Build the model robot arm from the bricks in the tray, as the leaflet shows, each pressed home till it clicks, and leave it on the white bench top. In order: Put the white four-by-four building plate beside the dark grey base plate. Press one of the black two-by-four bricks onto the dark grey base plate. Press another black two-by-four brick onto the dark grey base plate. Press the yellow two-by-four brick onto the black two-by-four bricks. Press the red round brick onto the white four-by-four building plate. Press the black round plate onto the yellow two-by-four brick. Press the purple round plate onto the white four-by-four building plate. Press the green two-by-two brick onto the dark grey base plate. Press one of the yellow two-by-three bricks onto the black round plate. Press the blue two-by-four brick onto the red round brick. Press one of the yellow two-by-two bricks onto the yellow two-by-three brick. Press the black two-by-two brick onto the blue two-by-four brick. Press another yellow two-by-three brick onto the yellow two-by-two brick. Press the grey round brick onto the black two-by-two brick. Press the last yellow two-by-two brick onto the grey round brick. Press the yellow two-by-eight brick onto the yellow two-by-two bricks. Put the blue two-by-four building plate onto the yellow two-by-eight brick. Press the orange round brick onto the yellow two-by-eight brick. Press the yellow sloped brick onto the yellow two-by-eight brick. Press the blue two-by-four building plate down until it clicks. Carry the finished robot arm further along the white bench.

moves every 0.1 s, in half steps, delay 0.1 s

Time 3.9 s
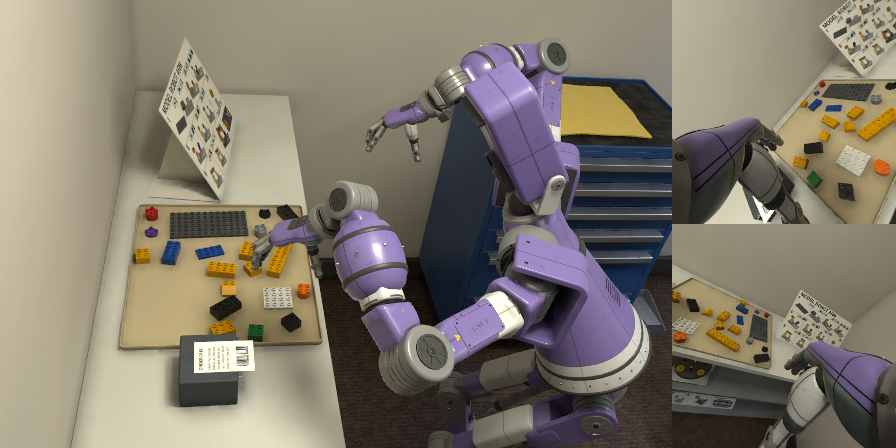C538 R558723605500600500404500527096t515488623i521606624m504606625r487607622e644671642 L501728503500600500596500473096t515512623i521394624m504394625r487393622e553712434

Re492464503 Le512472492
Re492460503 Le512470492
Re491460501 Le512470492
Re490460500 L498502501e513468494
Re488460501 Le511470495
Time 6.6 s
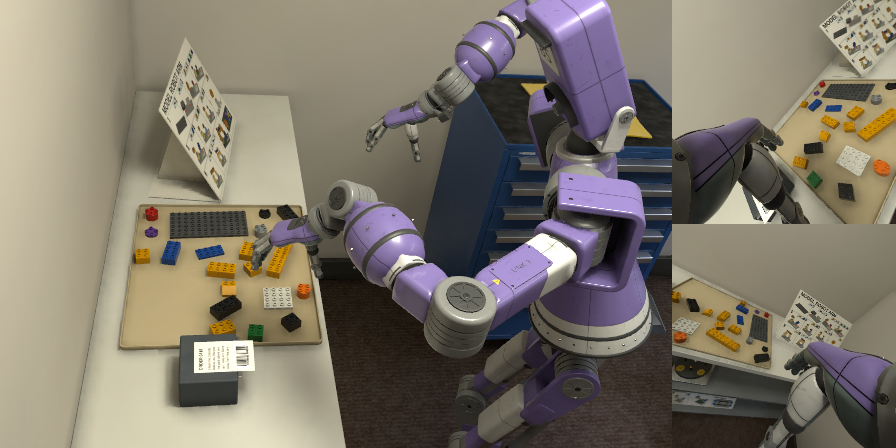C538 R558723605500600500404500527096t515488623i521606624m504606625r487607622e633638641 L501728503500600500596500473096t515512623i521394624m504394625r488395622e564683432

Li502500500r503552448
Lr503525455
Lr501503475
Lr500500492
Li500502501r500500496
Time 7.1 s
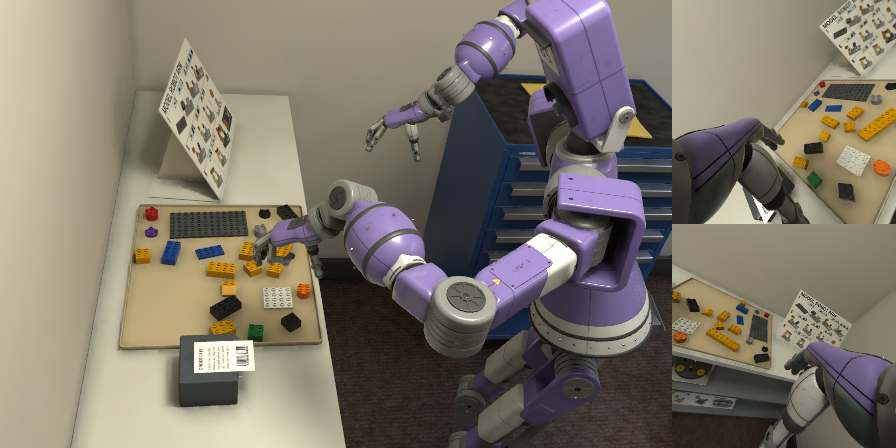C538 R558723605500600500404500527096t515488623i521606624m504606625r487607622e633638641 L501728503500600500596500473096t515512623i524395624m506394625r490460570e564683432

R497488507501500504500 L503502498500506500500t500494501i500509501m500506500
R491470516502500511500 L507508496500514500500t500489501i500514501m500512500
R487450528506500515500 L512514492500522500500t500488501i500512500m500512500
R484434537506500520500 L515520487500530500500i500503499m500511500
R479424541506500523500 L517524486500534500500t500494500i500503500m500505500
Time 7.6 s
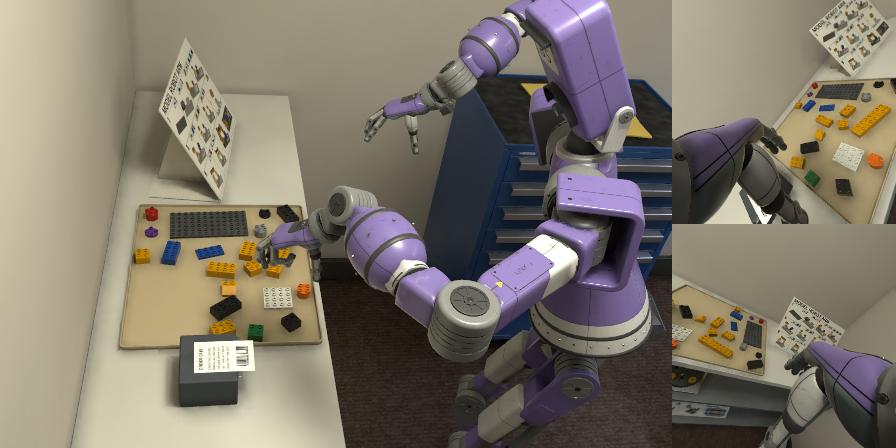C538 R556717609493600502404493527096t515488623i521606624m504606625r487607622e639638642 L502730502500600500593500464081t515502624i524408626m506404625r490460566e566684429

R479424543507500524500 L517524486500534500500m500501500
R480438542507500524500 L516524484500534500500t500489501i500507501m500504500r500500498
R479456543508500526500 L517526486500536500500t500497500i500502500m500502500r500500499
R481478537507500522500 L517524486502536499500t500501500i500499500m500501500
R484492530506500515500 L516524484502536499500r500500501
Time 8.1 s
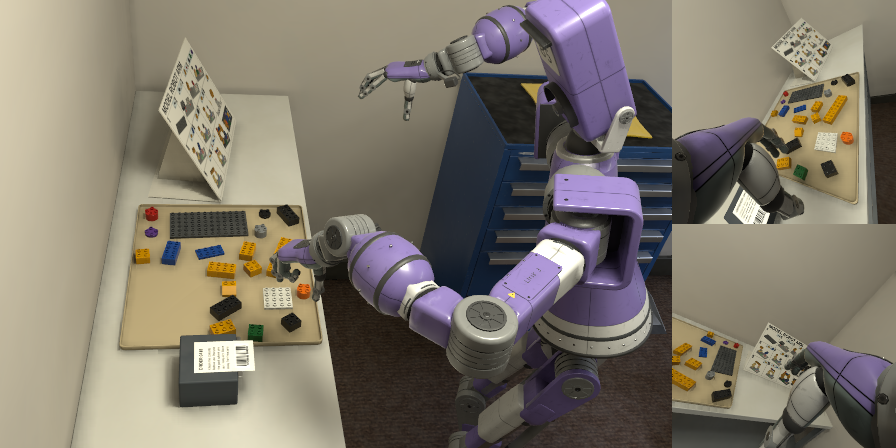C538 R549699621470595508408469525096t515488623i521606624m504606625r487607622e652644646 L507737498500600499576500435065t515492625i524413626m506411625r490460565e572686424

R491498518504502509500 L516524484500536500500
R497500507 L517524486500534500500t500501500
R500500500499500503500 L517524486500534500500
L516524484500536500500
L517524486500536500500
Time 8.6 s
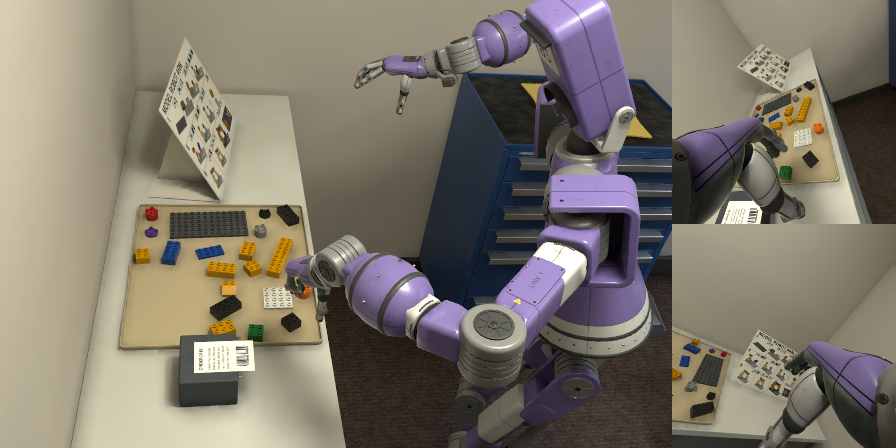C538 R547698625462592510411461525096t515488623i521606624m504606625r487607622e653649648 L511744494500600500550500414071t515496625i524411626m506410625r490460566e575687421

L517524486500536500500
L517526486500536500500
L517526486500536500500e496504505
L517524486500536500500e495502506
L517524486500536500500
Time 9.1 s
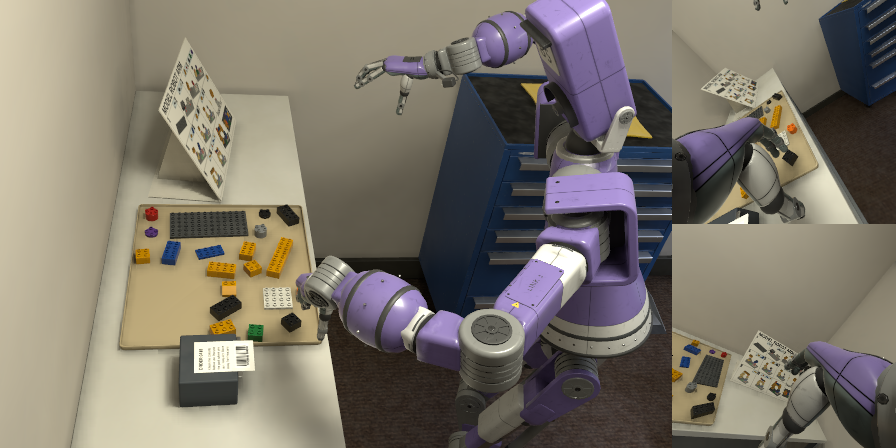C538 R547698625462592510411461525096t515488623i521606624m504606625r487607622e653649648 L516751490500600500518500402071t515496625i524410626m506410625r490460566e575689422

L517528486499534498500
L517526486500534500500
L517524486500536500500
L517524486498536501500
L515524487498536501500
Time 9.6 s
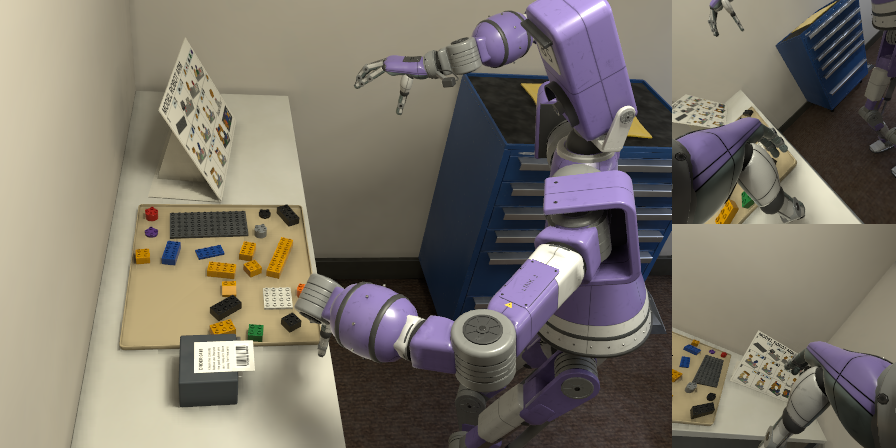C538 R547698625462592510411461525096t515488623i521606624m504606625r487607622e653649648 L521758486500600501484501401071t515496625i524410626m506410625r490460566e573692424

L517524486499536498500
L517526486499536498500
L517526486500534500500
L515522487500530500500
L512516489498524501500
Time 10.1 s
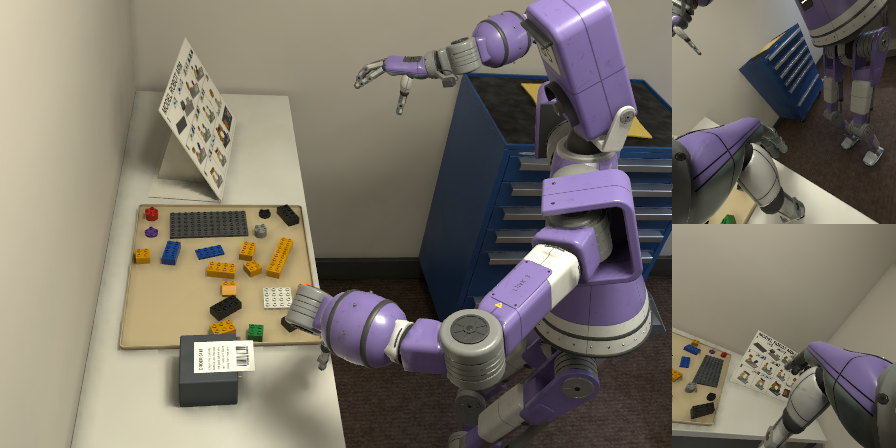C538 R547698625462592510411461525096t515488623i521606624m504606625r487607622e653649648 L526765482500600501452500412071t515496625i524410626m506410625r490460566e571696427

L505510494498514501500
hold
hold
hold
B500499501
B502497502
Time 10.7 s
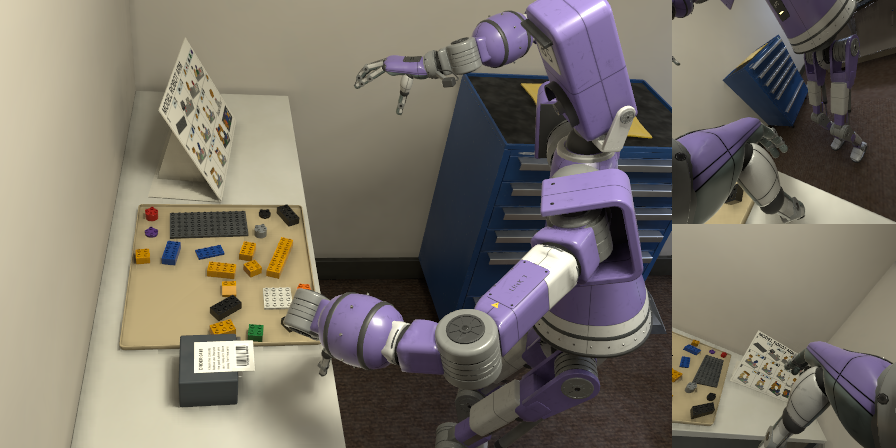C538 R547698625462592510411461525096t515488623i521606624m504606625r487607622e653649648 L528767481499600500442500419071t515496625i524410626m506410625r490460566e570697428

B504495504
B505492506
B507490508
B508487510
B510485513
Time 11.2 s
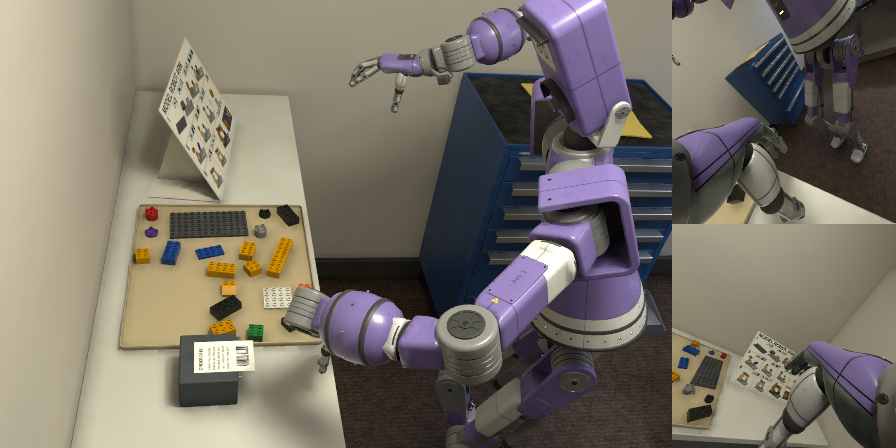C538 R543698627462592509411461523096t515488623i521606624m504606625r487607622e650649652 L527767483499600500444500417071t515496625i524410626m506410625r490460566e570697431

B512482515
B513480516
L500500500 B515478518
B516476520
B517474521
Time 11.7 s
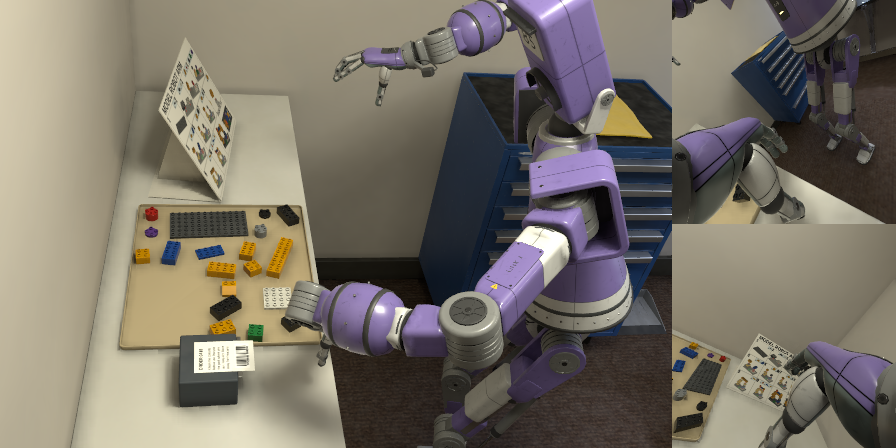C538 R533698633461592507410461517096t515488623i521606624m504606625r487607622e639649664 L526767488499600500449500414071t515496625i524410626m506410625r490460566e572697438

B518472522
B520471524
B521470525
B522468526
B523466528
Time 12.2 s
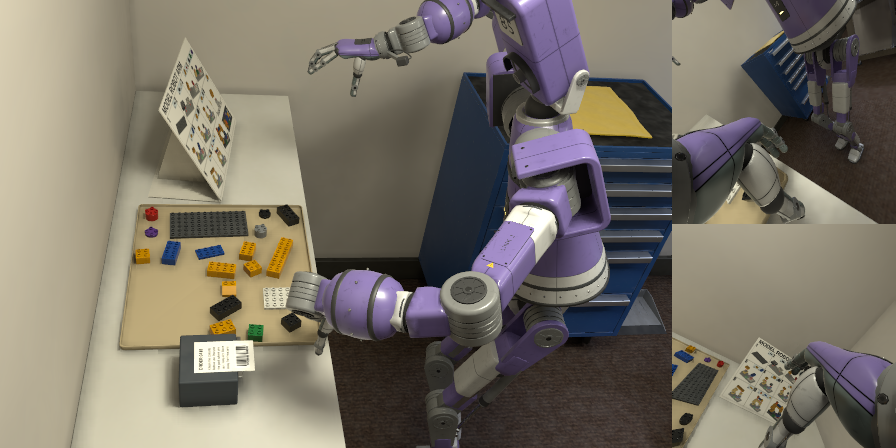C538 R517698641461592503408461509096t515488623i521606624m504606625r487607622e620649680 L523767496499600500457500410071t515496625i524410626m506410625r490460566e574697450

B524465529
B524465529
B525464530
B525463531
B526461531
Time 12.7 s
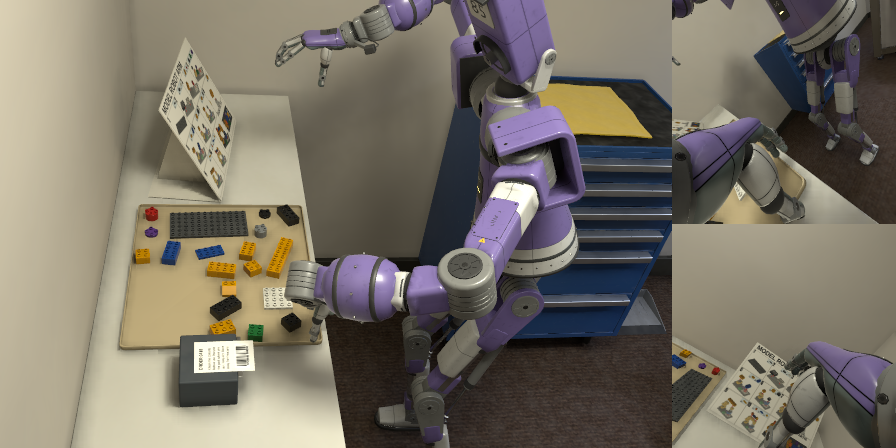C538 R497698648461592499408461498096t515488623i521606624m504606625r487607622e595649699 L519767505499600500468500405071t515496625i524410626m506410625r490460566e575697465

B526461531
B526461532
B526462532
B526462531
B527462532
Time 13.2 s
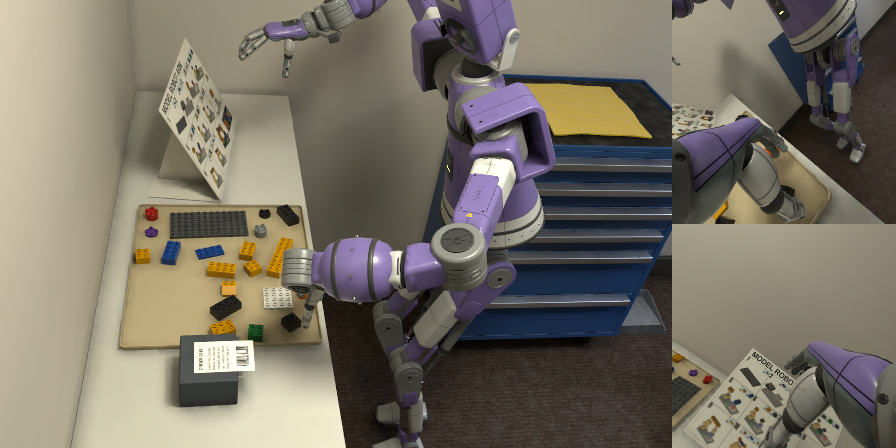C538 R474698654461592494409461487096t515488623i521606624m504606625r487607622e565649716 L514767514499600500480500402071t515496625i524410626m506410625r490460566e574697481

B526462531
B525463530
B525464529
B524465529
B523467528
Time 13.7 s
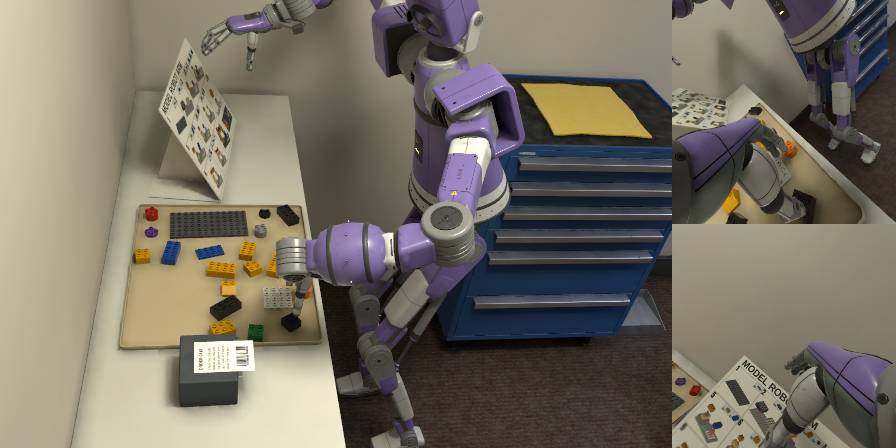C538 R451698656462592490411461476096t515488623i521606624m504606625r487607622e534649729 L507767522499600500491500400071t515496625i524410626m506410625r490460566e571697497

B522467527
B521468526
B520469525
B519472523
B518473522
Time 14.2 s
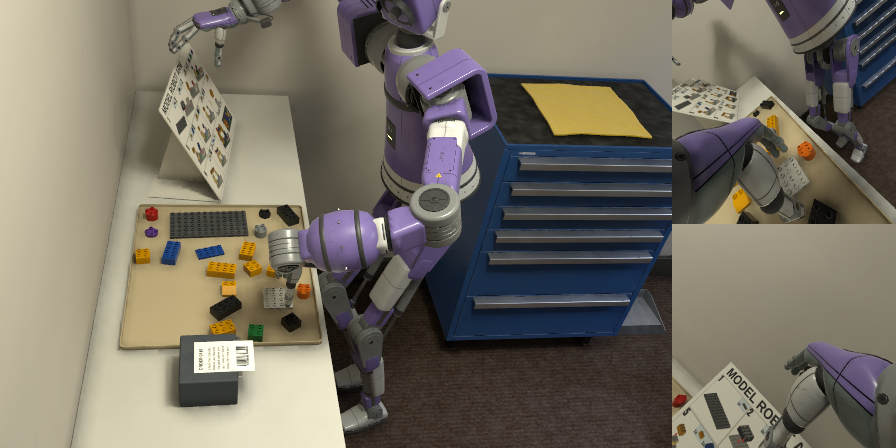C538 R432698657464592486414461468096t515488623i521606624m504606625r487607622e507649737 L501767529499600500501500400071t515496625i524410626m506410625r490460566e567697510

B517476520
B515478518
B513480517
B512482515
B511483513
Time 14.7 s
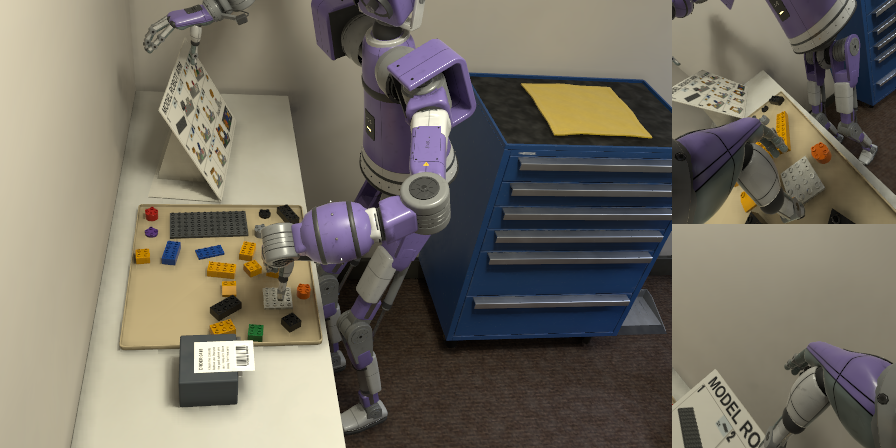C538 R418698655465592483416461461096t515488623i521606624m504606625r487607622e486649741 L497767533500600500509500400071t515496625i524410626m506410625r490460566e563697519

B509486511
B507488509
B506491507
B504494505
B502497503
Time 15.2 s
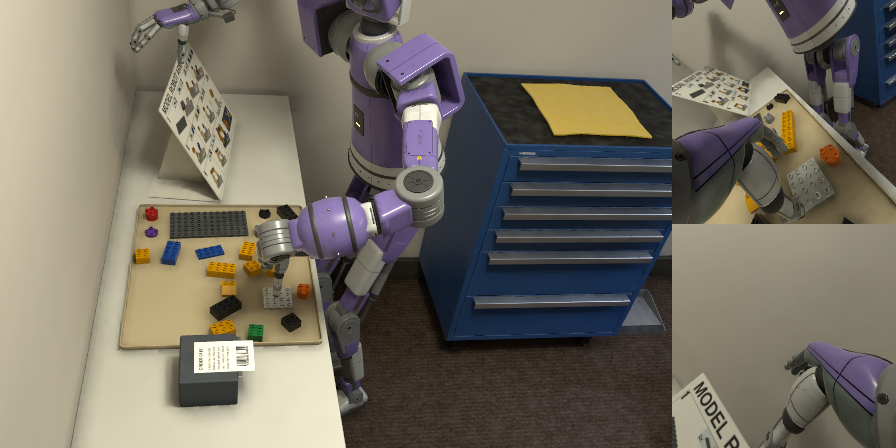C538 R411698654465592482418461458096t515488623i521606624m504606625r487607622e475649743 L494767535500600500512500401071t515496625i524410626m506410625r490460566e561697524

hold
hold
hold
hold
hold
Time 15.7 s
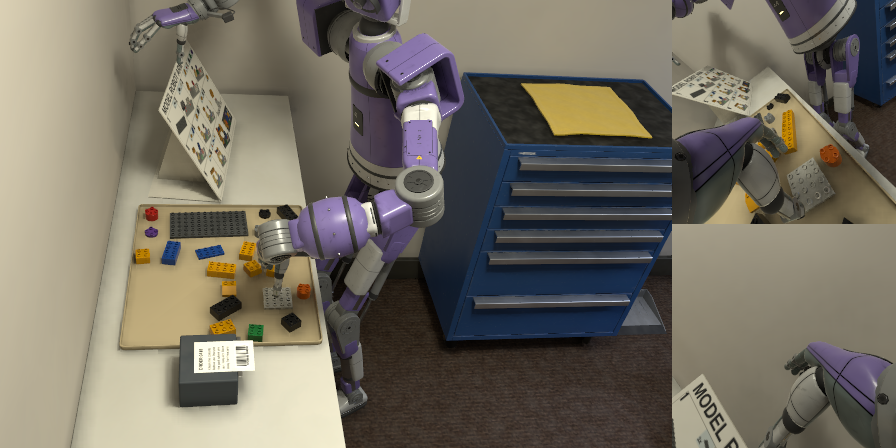C538 R411698654465592482418461458096t515488623i521606624m504606625r487607622e473649743 L494767535500600500513500401071t515496625i524410626m506410625r490460566e561697525

L506504498
L509510496
L508514497
L504514499
L500510500
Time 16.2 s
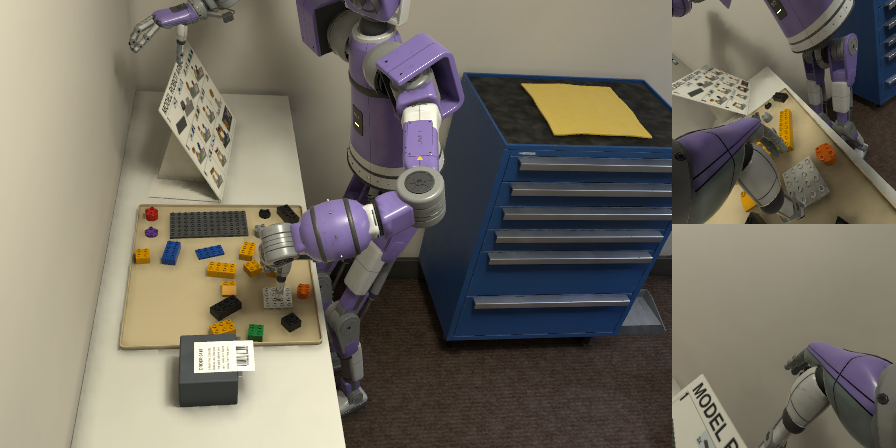C538 R410698654465592482418461458096t515488623i521606624m504606625r487607622e473649743 L495769534499600500513500401071t515496625i524410626m506410625r490460566e562697525

L500506500
hold
hold
hold
L502518499502498499500
L506536498
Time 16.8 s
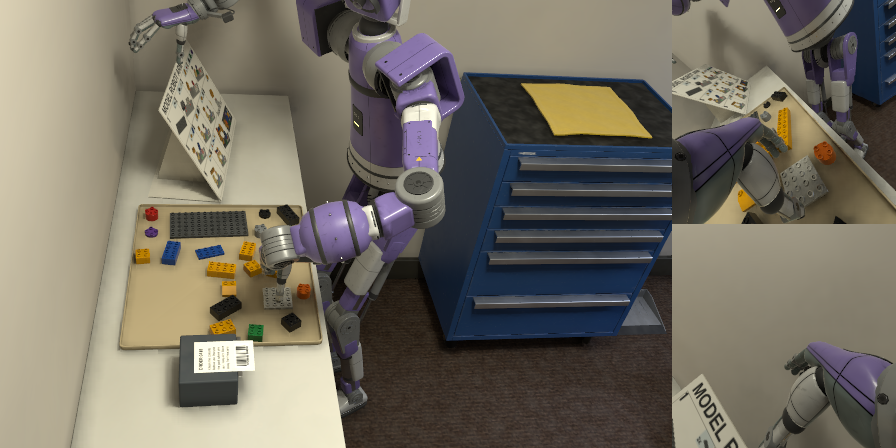C538 R410698654465592482418461458096t515488623i521606624m504606625r487607622e473649743 L495770534500600500513500401071t515496625i524410626m506410625r490460566e561698525

L504536499
L501526502
L501520502
L500514500
L499510498
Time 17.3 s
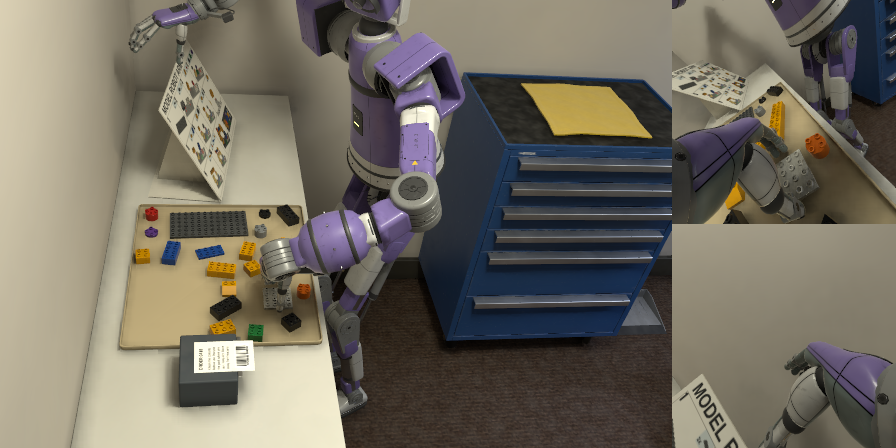C538 R410698654465592482418461458096t515488623i521606624m504606625r487607622e473649743 L496778534500600500513500401071t515496625i524410626m506410625r490460566e560701526

L500508500
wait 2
L500502500
Lm501500500
L500504500
L500508500
L500510500m500499501
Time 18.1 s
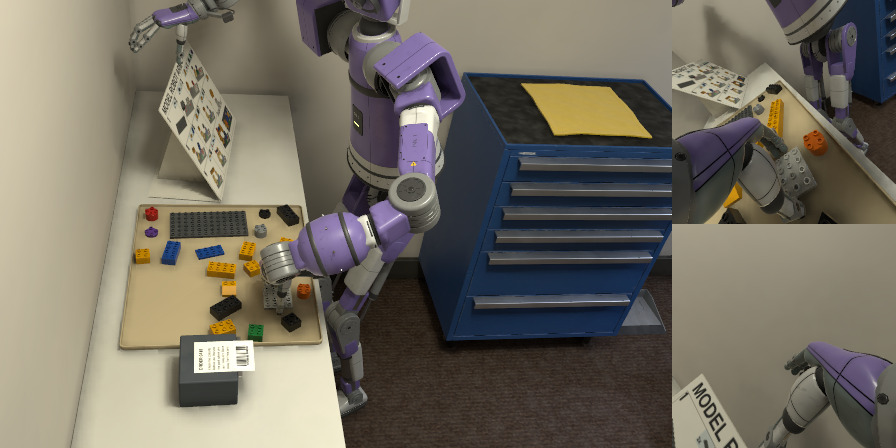C538 R410698654465592482418461458096t515488623i521606624m504606625r487607622e473649743 L496780534500600501513501401071t515497625i524410626m506411625r490460566e559702526

Lm500499501
L502512499t499499500
hold
Lt499498500
L502510499
L502500499i500500499m500498501
L502490499
L500488500
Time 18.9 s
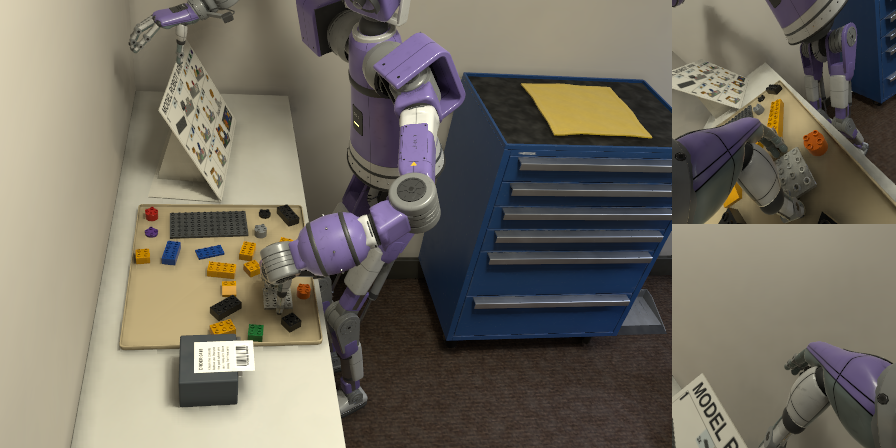C538 R410698654465592482418461458096t515488623i521606624m504606625r487607622e473649743 L496779534500600501513501401070t515496624i524411625m506410626r490460566e560702526

Lt500501500m500501500
Li500500501
hold
Lt500497500i500505501m500502500
Lt500495500i500505500m500505500
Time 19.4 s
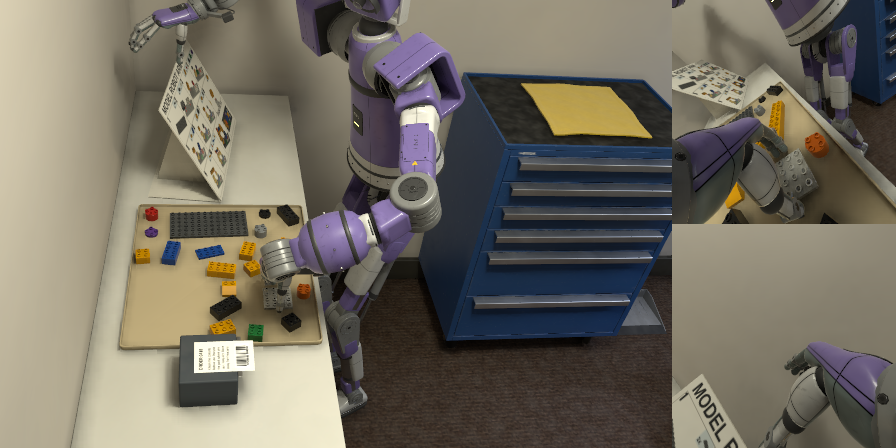C538 R410698654465592482418461458096t515488623i521606624m504606625r487607622e473649743 L496778534500600500513500401071t515496624i524411626m506410626r490460566e560701526

hold
Lt500496500i500504500m500505500
Lt500496500i500505500m500505500
Lt500496500m500505500
Lt500496500i500505500m500506500
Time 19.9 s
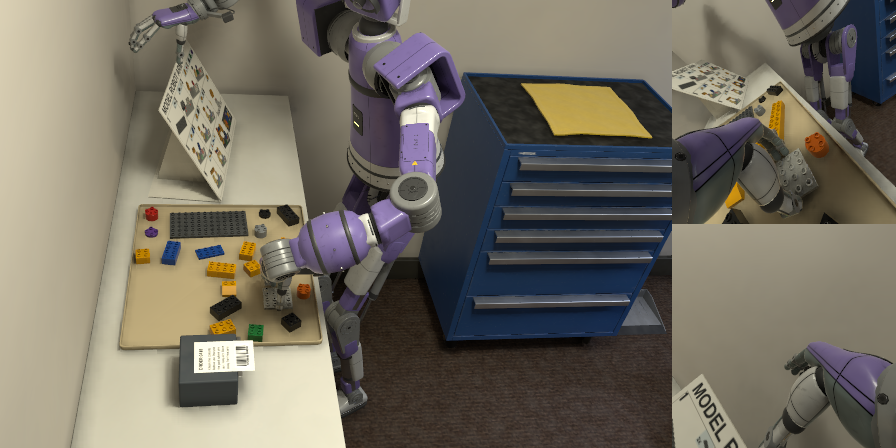C538 R410698654465592482418461458096t515488623i521606624m504606625r487607622e473649743 L496778534500600500513500401056t515490624i524419626m506418626r490460566e560701526

Lt500496500i500505500m500506500
Lt500496500i500505500m500506499
Lt500501500i500506500m500506500
Lt500499500i500501500m500502499
Lt501494499i500502499m500503499r500500498
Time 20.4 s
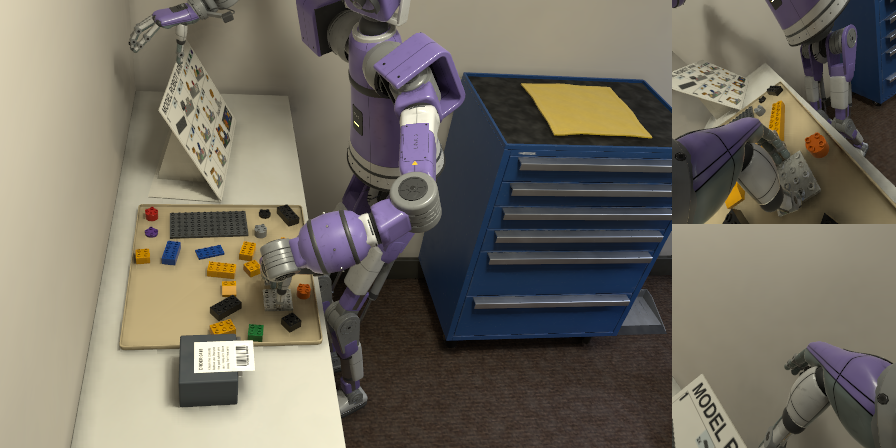C538 R410698654465592482418461458096t515488623i521606624m504606625r487607622e473649743 L496778534500600500513500401048t515488625i524425626m506425626r490460566e560701526

Lt501491499i499502499r500500497
Lt501491499i499504499m500504499
Lt500492500r500500497
Lr500500497
Li500503500m500504500
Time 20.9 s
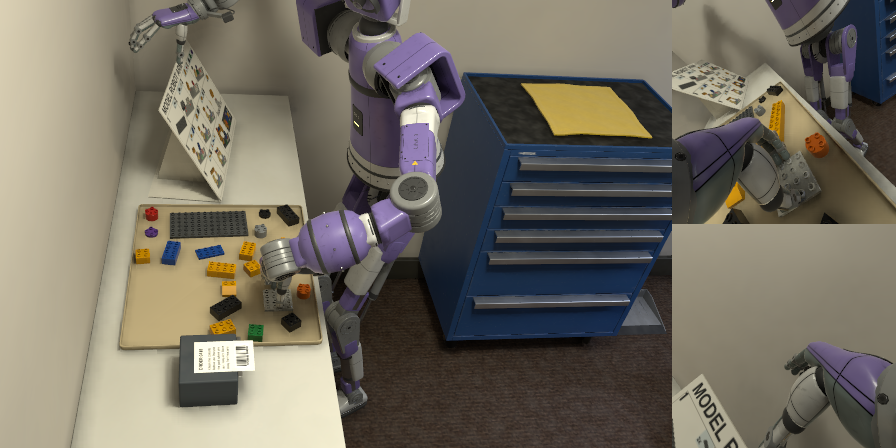C538 R410698654465592482418461458096t515488623i521606624m504606625r487607622e473649743 L496778534500600500513500401042t515484624i523426625m506426625r490460562e560701526

Lr500500497
L500496500
L500490500r500499498
L500482500t500496499
L498476501t500498499i500499500m500502499r500498500
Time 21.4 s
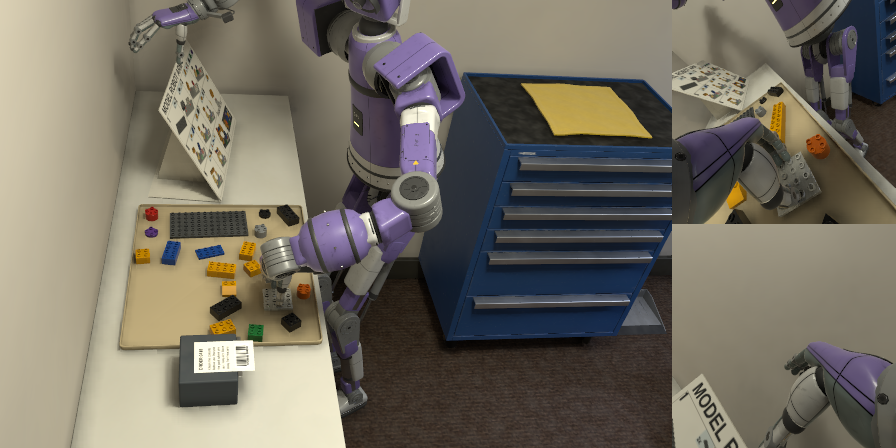C538 R410698654465592482418461458096t515488623i521606624m504606625r487607622e473649743 L496776534500600500513500401039t515482625i523429625m507427626r490459559e560701526

L487478513
L473482528t500498500r500500501
L455480548e471496500
L441478559e459496504
L436484565500498500500r500500501
